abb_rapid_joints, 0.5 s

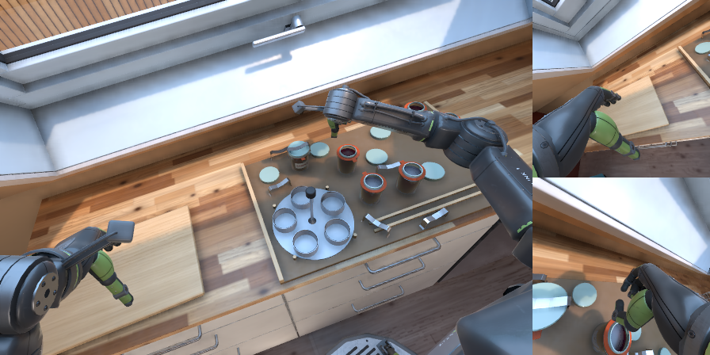R joints 81 36 -68 81 37 -100 79, 628 -287 131, 7 -7 -100, 69 -72 10, 8, tips 17 31 106, 18 63 108, 6 43 74, -10 41 65, -21 39 59. L joints 107 66 -66 104 83 -97 35, 463 337 306, 0 0 -100, -100 0 0, 96, tips 15 12 123, 21 -106 124, 4 -106 125, -13 -107 122, -28 -104 102. Torso joints 433. Base. Camera 149 156 720, 60 -23 -77, -53 -84 -16
T_ROB_R: MoveAbsJ [81.1,35.5,-68.4,80.9,36.6,-99.9,79.2], vmax, fine, tool0;
T_ROB_R: g_MoveTo 7.5;
T_ROB_R: Set_thumb [17.4,30.7,106.5];
T_ROB_R: Set_index [18.0,63.2,107.6];
T_ROB_R: Set_middle [6.5,43.3,74.2];
T_ROB_R: Set_ring [-10.0,40.5,65.4];
T_ROB_R: Set_little [-21.3,39.2,59.2];
T_ROB_L: MoveAbsJ [106.5,66.4,-66.3,103.6,83.3,-96.6,35.1], vmax, fine, tool0;
T_ROB_L: g_MoveTo 96.0;
T_ROB_L: Set_thumb [15.1,12.0,123.1];
T_ROB_L: Set_index [21.1,-105.6,124.2];
T_ROB_L: Set_middle [4.0,-106.2,125.3];
T_ROB_L: Set_ring [-12.5,-106.9,121.5];
T_ROB_L: Set_little [-28.1,-104.4,102.2];
Set_torso [432.8];
Set_base [0.0,0.0,0.0];

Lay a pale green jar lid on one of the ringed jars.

T_ROB_R: MoveAbsJ [78.8,28.2,-67.7,63.4,39.4,-85.2,65.3], vmax, fine, tool0;
T_ROB_R: Set_thumb [17.4,30.9,106.5];
T_ROB_R: Set_index [18.0,63.1,107.5];
T_ROB_R: Set_middle [6.5,43.4,74.4];
T_ROB_R: Set_ring [-10.3,40.2,65.2];
T_ROB_R: Set_little [-21.0,39.3,59.2];
T_ROB_L: MoveAbsJ [106.6,66.5,-66.3,103.7,83.3,-96.6,35.2], vmax, fine, tool0;
T_ROB_L: Set_thumb [15.0,12.0,123.1];
Set_base [0.1,0.1,0.0];
